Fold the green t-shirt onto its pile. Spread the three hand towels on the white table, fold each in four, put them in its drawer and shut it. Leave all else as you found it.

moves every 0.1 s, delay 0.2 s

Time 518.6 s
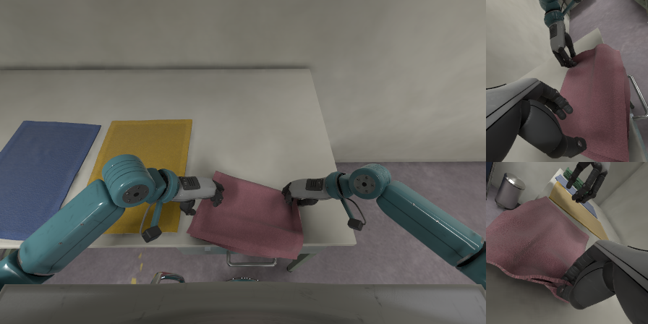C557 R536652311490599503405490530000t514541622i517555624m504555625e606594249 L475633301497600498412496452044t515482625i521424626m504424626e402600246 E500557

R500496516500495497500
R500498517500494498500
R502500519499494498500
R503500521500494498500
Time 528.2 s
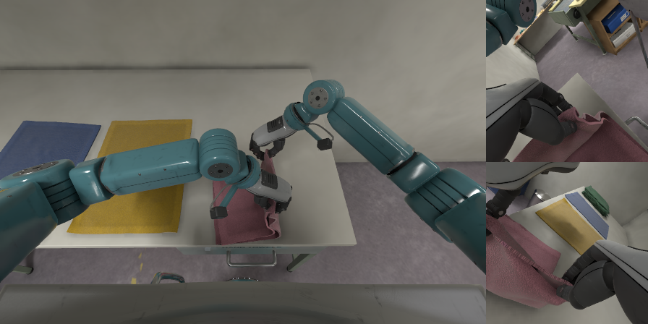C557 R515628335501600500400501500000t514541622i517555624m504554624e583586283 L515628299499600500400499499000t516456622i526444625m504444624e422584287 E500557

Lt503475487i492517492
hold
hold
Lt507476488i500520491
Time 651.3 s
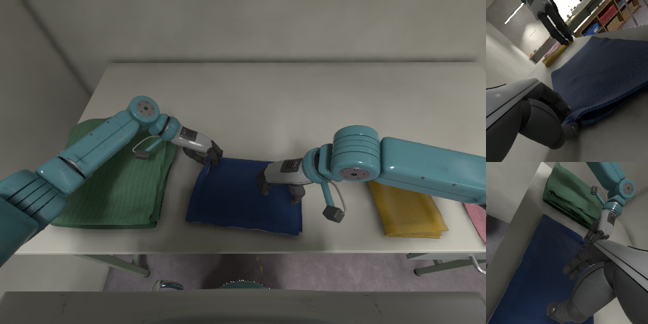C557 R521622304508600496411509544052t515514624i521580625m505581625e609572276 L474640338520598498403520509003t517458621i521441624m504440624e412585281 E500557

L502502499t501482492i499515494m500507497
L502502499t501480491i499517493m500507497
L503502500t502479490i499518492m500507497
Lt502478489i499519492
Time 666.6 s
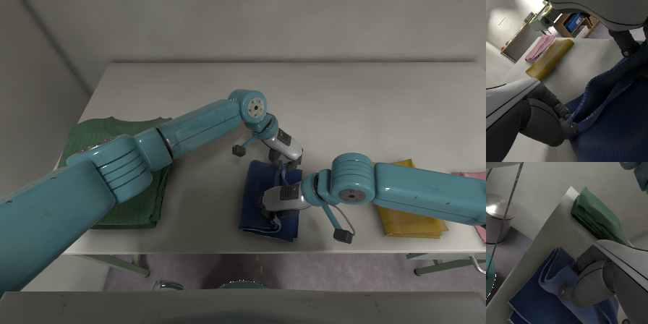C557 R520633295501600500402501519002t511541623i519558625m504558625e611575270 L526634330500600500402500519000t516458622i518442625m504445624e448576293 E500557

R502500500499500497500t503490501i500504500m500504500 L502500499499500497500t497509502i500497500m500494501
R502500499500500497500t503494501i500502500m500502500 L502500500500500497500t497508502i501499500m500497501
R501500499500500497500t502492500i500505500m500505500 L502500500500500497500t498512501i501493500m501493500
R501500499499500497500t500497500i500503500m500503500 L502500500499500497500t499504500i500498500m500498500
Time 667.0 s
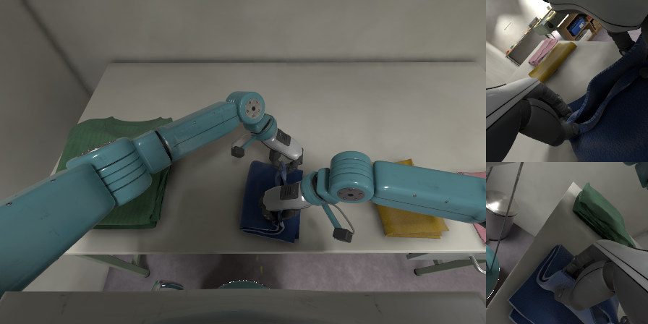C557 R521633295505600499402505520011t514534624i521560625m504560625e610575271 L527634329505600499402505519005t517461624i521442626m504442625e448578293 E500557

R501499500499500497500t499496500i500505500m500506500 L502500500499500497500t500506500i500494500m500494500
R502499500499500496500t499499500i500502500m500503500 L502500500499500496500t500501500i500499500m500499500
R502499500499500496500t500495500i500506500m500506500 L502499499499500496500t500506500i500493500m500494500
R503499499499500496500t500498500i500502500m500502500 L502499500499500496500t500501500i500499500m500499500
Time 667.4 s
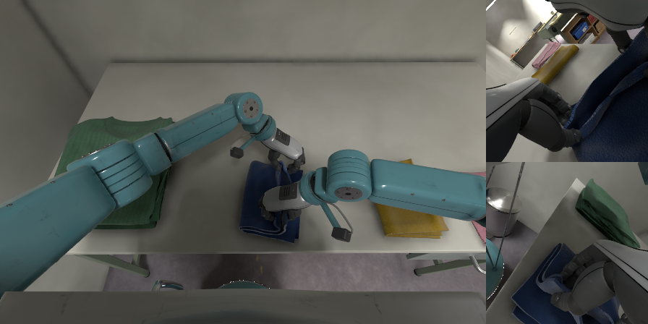C557 R522633295509600498402510520022t515528624i521565625m504565625e609575272 L528634329509600498402509519018t515470625i521437626m504437625e448579292 E500557

R503499499499500496500t500494500i500506500m500506500 L502499500500500496500t500506500i500494500m500494500
R502499500499500496500t500498500i500502500m500502500 L502499499500500496500t500502500i500499500m500499500
R502499500499500496500t500493500i500507500m500507500 L502499499499500496500t500507500i500493500m500493500
R502499500500500496500 L502499500499500496500t500507500i500493500m500493500
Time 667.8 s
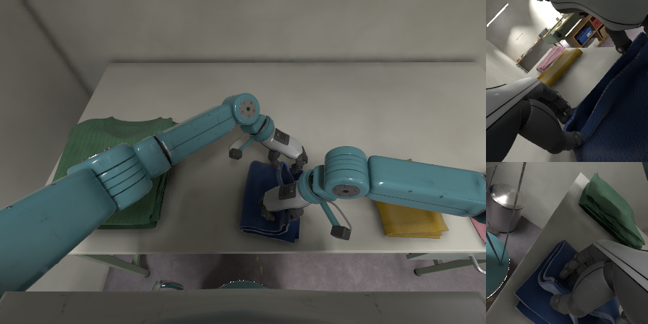C557 R523633294515599497403515520029t515525624i521569625m504569625e608575274 L529633329514599497403515519026t515473625i521433626m504433625e447580291 E500557

hold
hold
hold
hold
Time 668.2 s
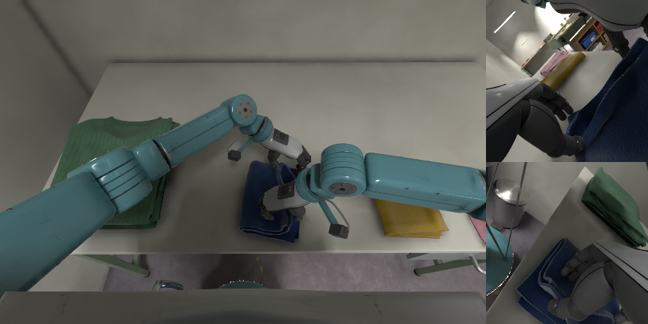C557 R524632294520598496404520520043t515518624i521576625m504576625e607574276 L530633329520598496404520519042t515481625i521425626m504425626e447581290 E500557

R503500499 L504501499
R507500498 L508501498e505496503
R511501497 L511500497e507494504
R512501497 L512500497e508494503
R513501497 L513501497e511495502
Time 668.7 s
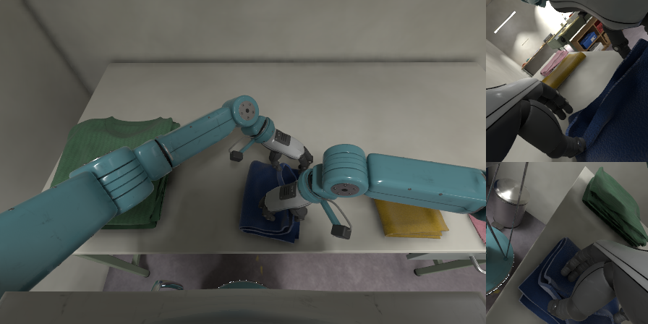C557 R525632294520598496404521519044t515518624i521576625m504577625e608574275 L532633328520598496404520519044t515482625i521424626m504424626e448580291 E500557

R514500497 L514500497e512495502
R516500498 L515500497t501501500e513494502
R516500498 L516501497e513492502
R516500497 L517500497e514491503
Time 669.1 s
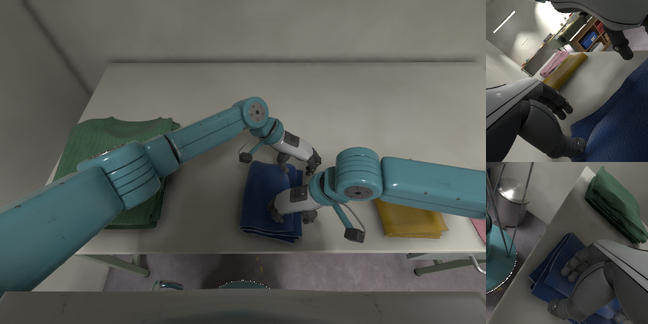C557 R531633293520598496404520519044t515518624i521576625m504577625e613572271 L537633327520598496404520519044t515482625i521424626m504424626e452578292 E500557

R516500496 L516499497e514491502
R514498497 L513498497e512492501
R511496498 L510496498e509493501
R508493499 L508493499e505492503
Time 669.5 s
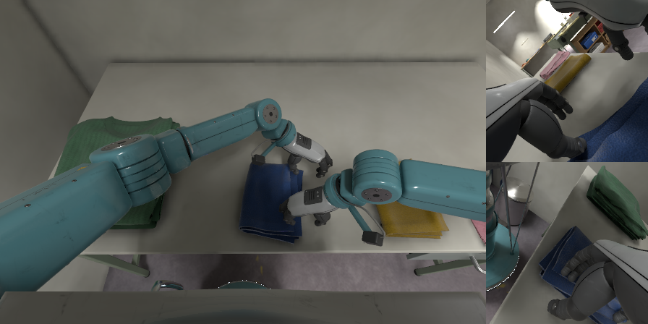C557 R537632291520598496404520519044t515518624i521576625m504577625e618568267 L544633326520598496404520519045t516483625i521424626m504424626e458574293 E500557

R507489499 L508489499e502490506
R507486499 L507486498
R506485499 L506485499
R504487499 L504486499
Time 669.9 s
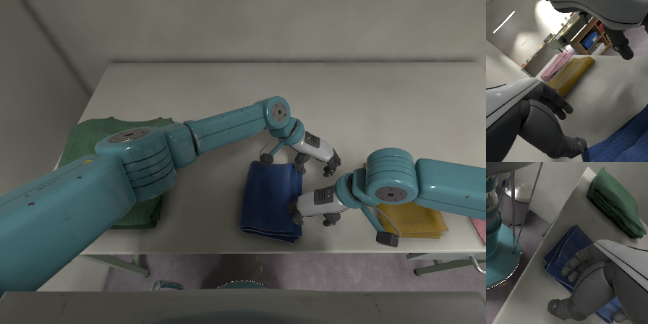C557 R542630291520598496404520519044t515518624i521576625m504577625e621565264 L548630325520598496404520519045t516483625i521424626m504424626e461571294 E500557

R503490499 L503489499
R502494500 L501495500
hold
hold
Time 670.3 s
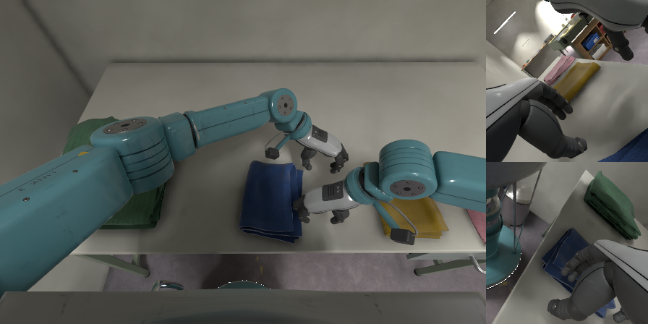C557 R543624290520598496404520519044t515518624i521576625m504577625e623562263 L550624325520598496404520519045t516483625i521424626m504424626e460568295 E500557

hold
R503498503500505502500 L494499498t500501500i500499500m500499500
R506496506501510504500 L487499496i500498500m500498500
R509495508502512504500 L481499496
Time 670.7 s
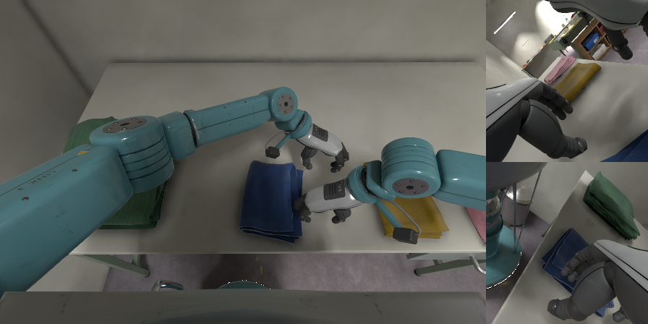C557 R544623291520598496404520520044t515518624i521576625m504577625e623561263 L550624325520598496404520519045t516483625i521424626m504424626e460568295 E500557

R510494510503513504500 L478498495t500502500i500498500m500498500
R511493511503513505500 L475498495
R512493511502513505500 L474498494499499500500t500502500i500498500m500498500e469498504
R512493512502513505500 L474499494t500502500e470496503
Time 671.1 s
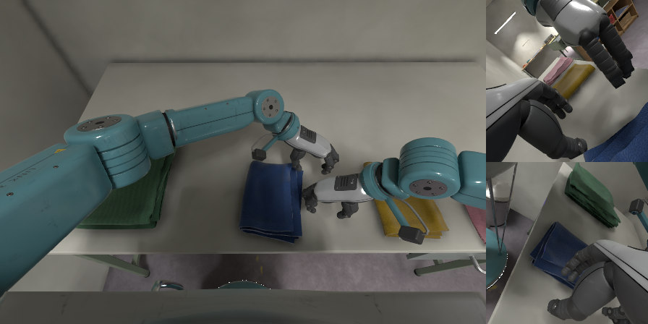C557 R547621294513599496408513538044t515518624i521576625m504577625e627558258 L542623323520598497404520519048t515484625i521422626m504421626e450569297 E500557

R511494513502513505500 L474498494t500502500i500498500m500498500e471498502
R510495513503513505500 L476499494500500501500
R509495513503513504500 L477499495
R507495512503512504500 L479500495
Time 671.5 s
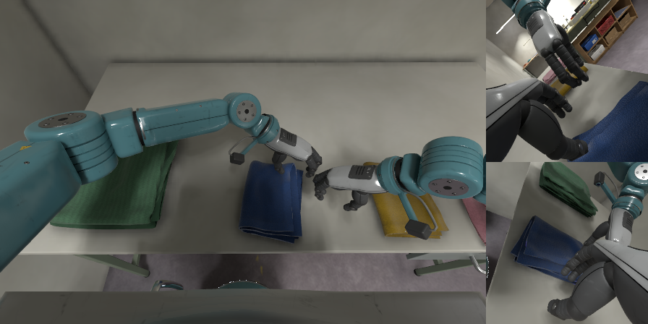C557 R552618300505600497417505555044t515518624i521576625m504577625e630554252 L531622320520598496404520517052t515487625i521420626m504419626e437568298 E500557

R506496512504513504500 L481501495
R504497513505513503500 L482503495
R504497513505513503500 L482504495
R504498514505513503500 L482505495500500501500
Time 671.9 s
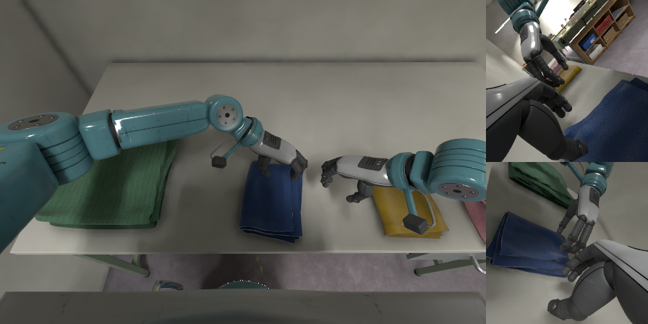C557 R554616304499600501427498568044t515518624i521576625m504577625e632552249 L523622318519598497403520517053t515487625i521419626m504419626e428568297 E500557

R504498515505513503500 L483505495
R503498515505513503500 L483506495
R503498515505514502500 L483507496
R502498514505514502500 L485507496
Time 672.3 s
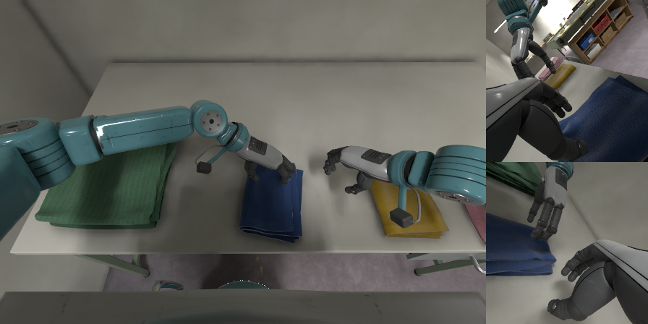C557 R556615312495599510443489582044t515518624i521576625m504577625e632553248 L515625316518598497403519517053t515487625i521419626m504419626e420569295 E500557

R502498513506513503500 L486507496
R502498512506513503500 L488506497500500501500e490498497
R502499511505513503500 L489506497
R501499508505513502500e496509504 L491504498
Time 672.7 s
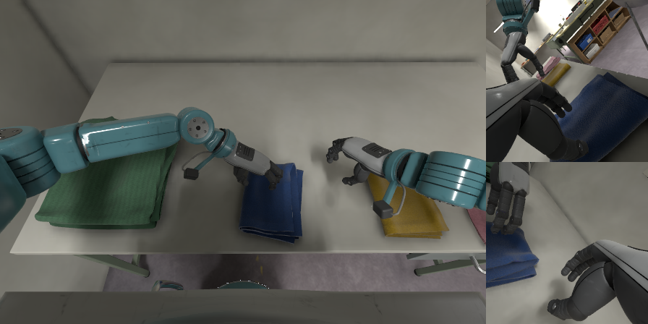C557 R557614317494598517459482589044t515518624i521576625m504577625e631556249 L509627314518598497403519517053t515487625i521419626m504419626e415570293 E500557

R501499506505512502500 L493503498
R501499503503508502500 L496502499
L499501499
hold
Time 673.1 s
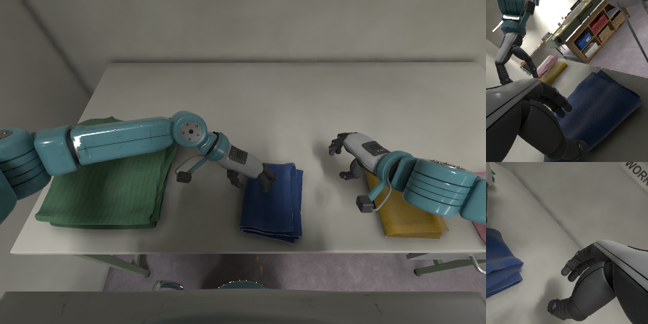C557 R557614321494596526479473594044t515518624i521576625m504577625e629561250 L505629313518598497403518517053t515487625i521419626m504419626e412570291 E500557

hold
L500503500
L500506500
L500509500
L500510500
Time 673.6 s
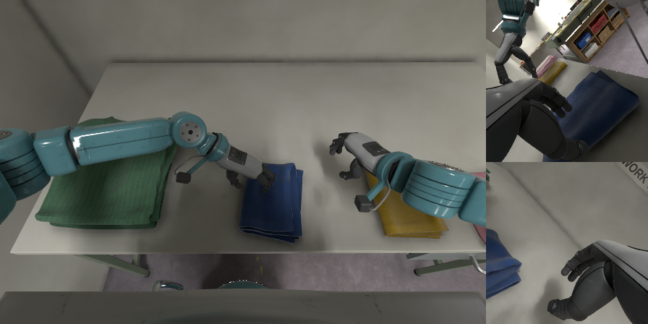C557 R558614321494596526480473594044t515518624i521576625m504577625e629561250 L505630313518598497403518517053t515487625i521419626m504419626e411570291 E500557

L500512500
L500512500
L500511500
L500510500
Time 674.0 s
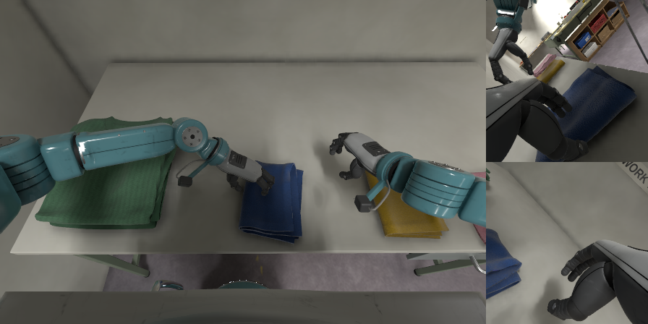C557 R558614321494596526480473594044t515518624i521576625m504577625e629561250 L505634313518598497403518517053t515487625i521419626m504419626e412573290 E500557

L500509500
L500506500
L500504500
hold
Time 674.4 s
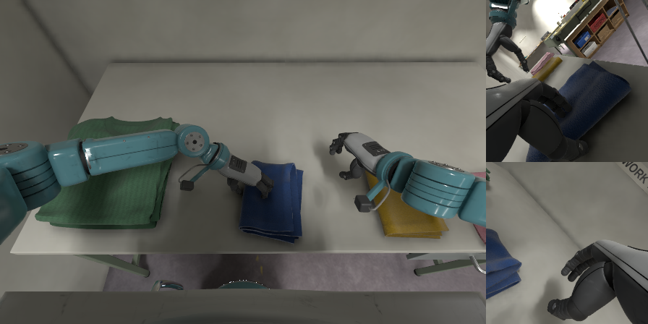C557 R558614321494596526480473594044t515518624i521576625m504577625e629561250 L505638313518598497403518517053t515487625i521419626m504419626e414575289 E500557

hold
L501503499500499499500t500497500i500502500m500501500
L501503499499499498500t500492499i500505499m500503499
L502503499499500498500t501483498i499510499m500506499
L502503500499500498500t501480497i499512498m500507499
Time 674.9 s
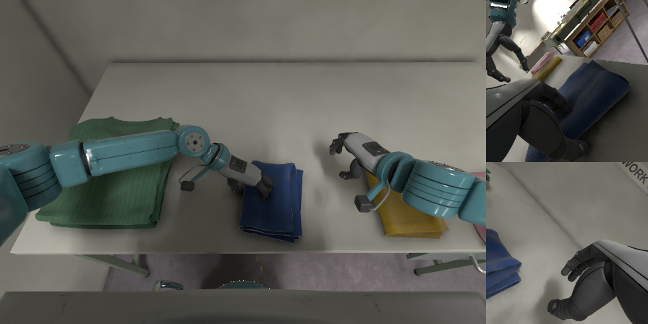C557 R558614321494596526480473594044t515518624i521576625m504577625e629561250 L505639313518598497403518517053t515487624i521420626m504419625e414575289 E500557

L501502500500500497500t502474493i499518496m500511498
L500502500500500497500t502478493i500518496m500511498
L500502500500500498500t501488497i500512498m500509499
L501502499499500498500t500498500i500507499
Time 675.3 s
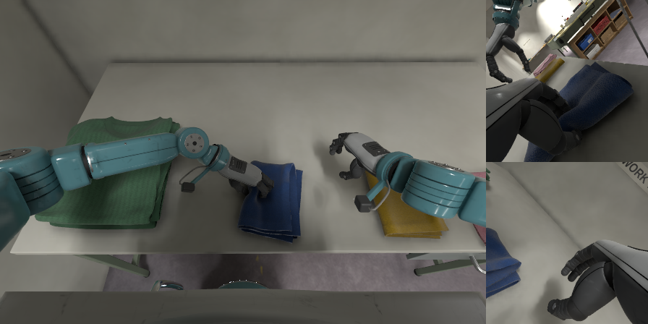C557 R558614321494596526480473594044t515518624i521576625m504577625e629561250 L506639313522597496404522516023t516467621i520431624m504427624e414577288 E500557

L502502499499500498500t499501502i500504500m500502501
L501503500500500498500t499502502
L502502500500500498500t499503502i500502501
L502502499499500498500m500502501
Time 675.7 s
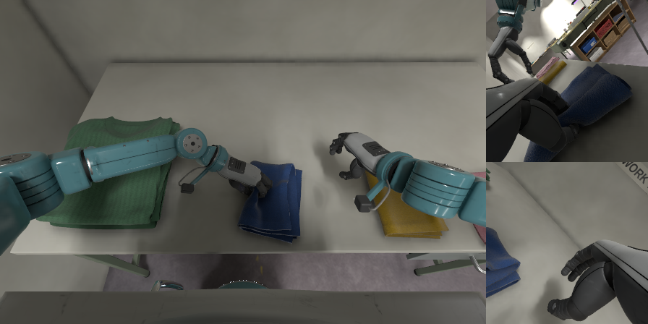C557 R558614321494596526480473594044t515518624i521576625m504577625e629561250 L506639313525597495405526516012t517462621i521436624m504434624e413578287 E500557

L502502499499500498500t499501500
Lt499499500i500502500
L502502499500500499500t500495499i500504499m500503500
Lt500493498i500505498m500503499
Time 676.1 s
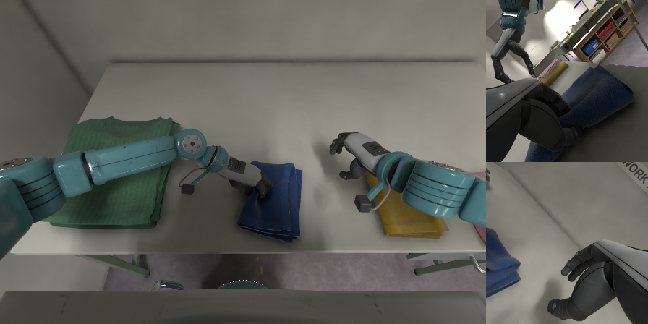C557 R558614321494596526480473594044t515518624i521576625m504577625e629561250 L507639313528596495406529516015t516466623i521437625m504435624e414580286 E500557

L502502499t501486495i500509497m500505498
L502502499t501482494i500511496m500506498
L502502499500500499500t502476490i499516494m501508497
Lt502477490i499516494m501508497
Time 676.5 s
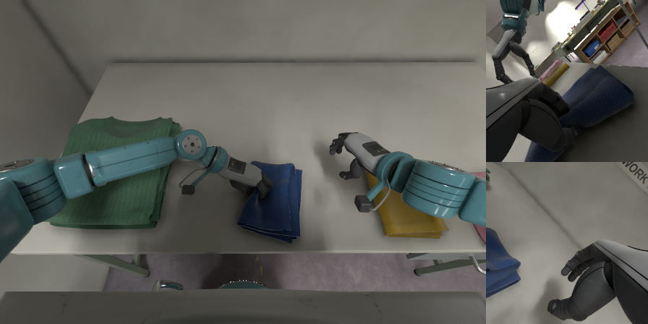C557 R558614321494596526480473594044t515518624i521576625m504577625e629561250 L508639313530595495406530516012t517465623i521439624m504437624e414580286 E500557

L501503500t501477489i499517493m501508497
L502503500m500508497
L502503499499500499500t502477489i500517493
Li500518493m500508497
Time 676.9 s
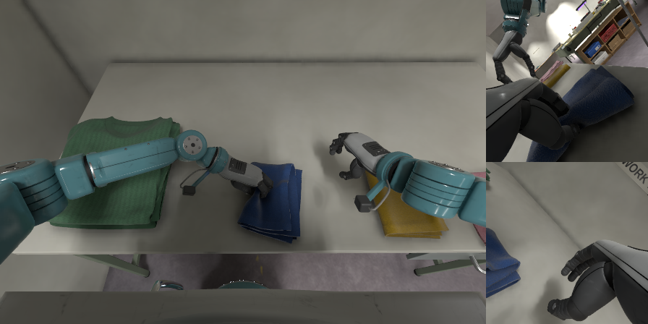C557 R558614321494596526480473594044t515518624i521576625m504577625e629561250 L508639313531595495406531516006t517461622i520440624m504439624e414581285 E500557

L501503499t502476489
L502502499m501509497
L502502500500500500500i501518493
hold
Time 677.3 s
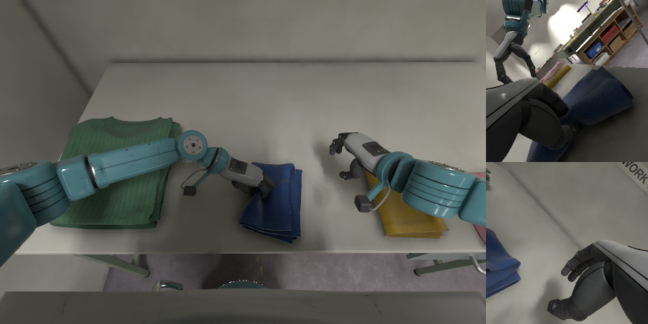C557 R558614321494596526480473594044t515518624i521576625m504577625e629561250 L509639313532594494407533516006t517461622i519440624m504440624e415581285 E500557

L500503500
Li499518493
hold
hold
Lt501475488
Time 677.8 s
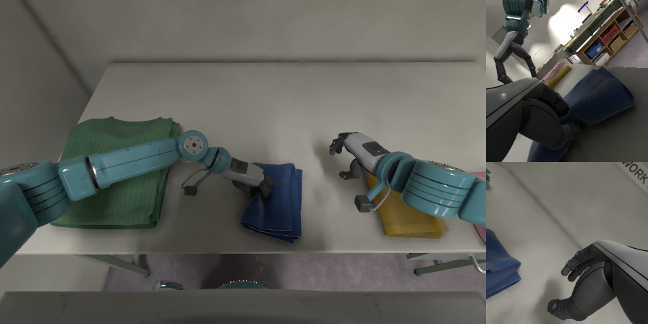C557 R558614321494596526480473594044t515518624i521576625m504577625e629561250 L509639313533594494407533515006t518461622i520441624m505440624e415582285 E500557

Li500519492
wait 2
L502496499m500509496
L504489499501501502500e499490508
L505483499e499486510
L506479500500500502500
L506477500t501474488
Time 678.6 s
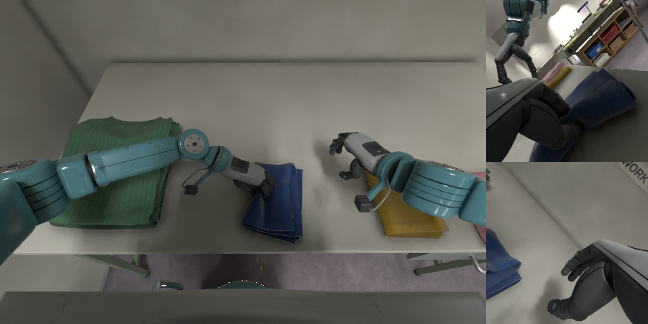C557 R558614321494596526480473594044t515518624i521576625m504577625e629561250 L510636312532595494407532516006t518461622i521441624m504441624e415580286 E500557

L506476500500500502500
L506473501500499502500
L507471503501499503500
L507469504501498503500
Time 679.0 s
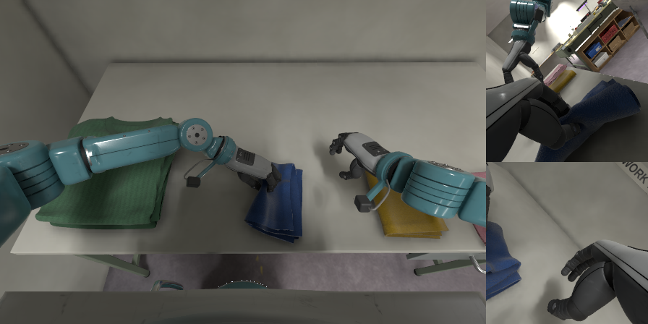C557 R558614321494596526480473594044t515518624i521576625m504577625e629561250 L513627312529596495406530516006t518461623i521441624m504441624e414574290 E500557

L507469505500498503500e503477513
L505471507500498502500e504478512
L504474509500499502500m500509496
L502478510500498502500
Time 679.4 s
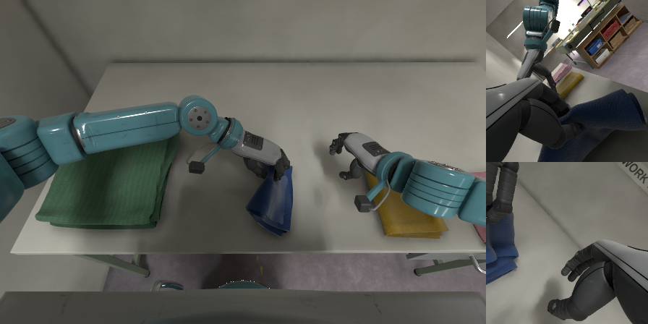C557 R558614321494596526480473594044t515518624i521576625m504577625e629561250 L515615314525597496404525514006t518461623i521441624m504441624e415566295 E500557

L500482512500498502500
L498485517500497501500
L496486522500497501500
L495487526500497501500
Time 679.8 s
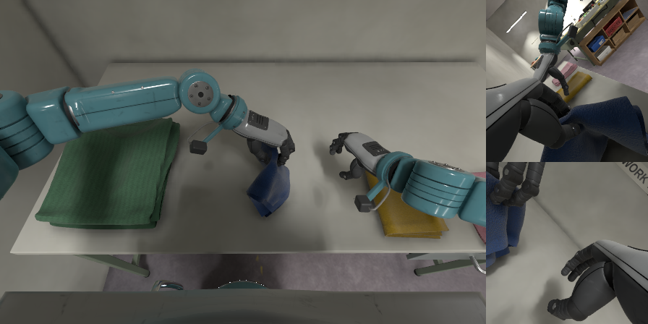C557 R558614321494596526480473594044t515518624i521576625m504577625e629561250 L516605318522597497403522511006t517462623i521441624m504441624e417559298 E500557

L494488528501497502500
L494489529501497502500
L493490528500497501500
L493492527500497501500
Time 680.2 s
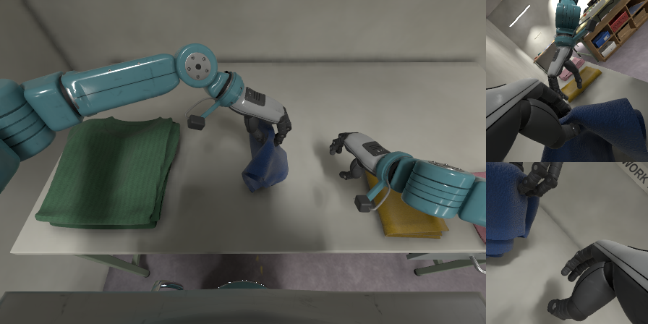C557 R558614321494596526480473594044t515518624i521576625m504577625e629561250 L514599329521598498402521507006t517462623i521441624m504441624e418556300 E500557

L494493524501497502500e508491504
L496493520501497502500e507490504
L497495515500497501500e505493503
L498498508
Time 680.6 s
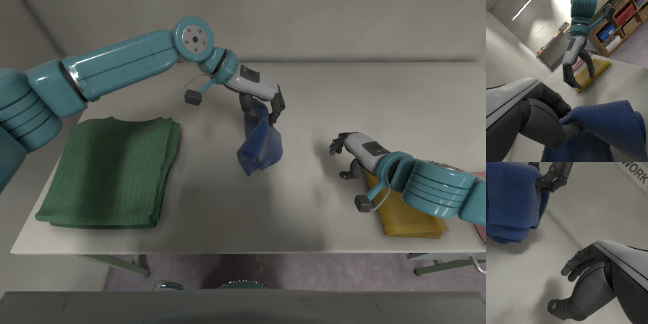C557 R558614321494596526480473594044t515518624i521576625m504577625e629561250 L511596340519598499402519503006t517462623i521441624m504441624e422553301 E500557

hold
R500500500
hold
hold
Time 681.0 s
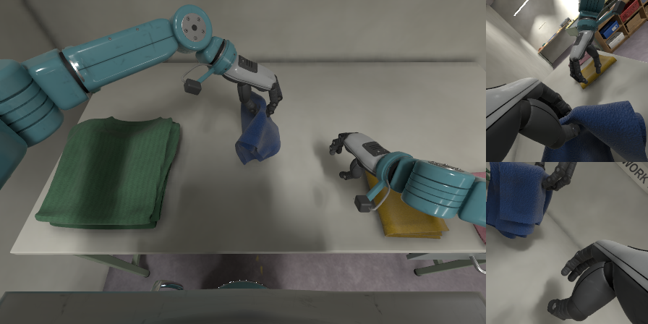C557 R558614321494596526480473594044t515518624i521576625m504577625e629561250 L510595344518598499402518500006t517462623i521441624m504441624e423551302 E500557

hold
hold
hold
hold
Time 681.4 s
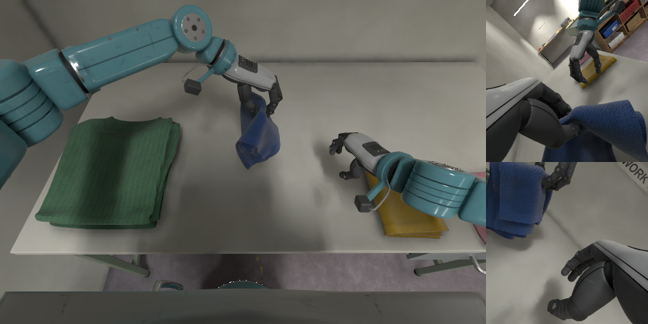C557 R558614321494596526480473594044t515518624i521576625m504577625e629561250 L510595344518598499402518500006t517462623i521441624m504441624e423551302 E500557

hold
hold
hold
hold
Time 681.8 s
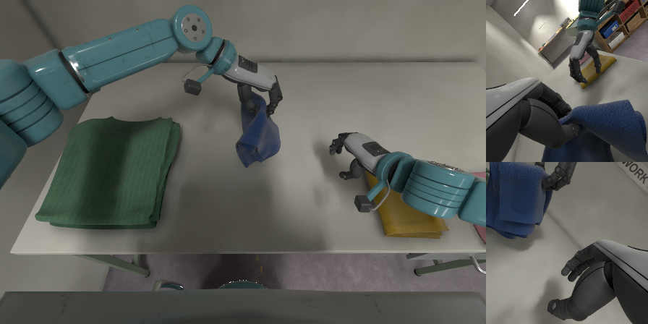C557 R558614321494596526480473594044t515518624i521576625m504577625e629561250 L510595344518598499402518500006t517462623i521441624m504441624e423552302 E500557

hold
hold
hold
hold
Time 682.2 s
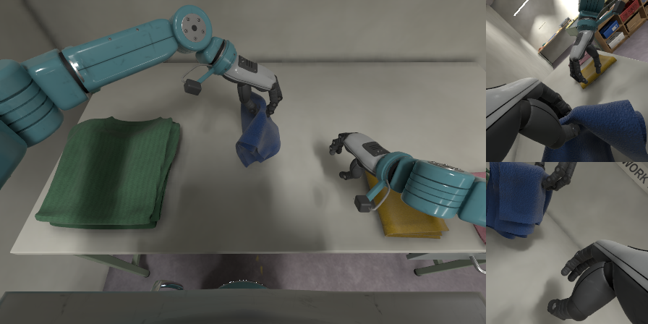C557 R558614321494596526480473594044t515518624i521576625m504577625e629561250 L510595344518598499402518500006t517462623i521441624m504441624e423552302 E500557

hold
hold
Lt502473487
hold
